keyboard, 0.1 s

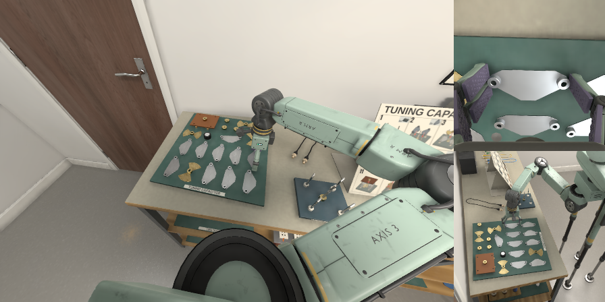R 117 475 394, 0 100 0, -20 0 -98, 96. Base. Camera 495, 0 74 67, 100 0 0

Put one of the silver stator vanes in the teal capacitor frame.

> d3 r15 s2 x9
